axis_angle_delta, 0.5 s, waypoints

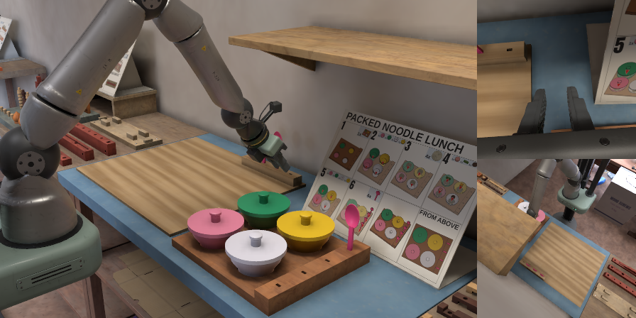R 654 -54 126, 64 0 -77, 1 -100 0, 24. Base. Camera -238 -1023 650, 57 74 -36, 79 -62 -2

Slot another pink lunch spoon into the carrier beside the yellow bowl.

position: 9.8 15.3 -3.0; rotation: -0.05 0.28 -0.96 0.5
base: 0.0 0.0 0.0
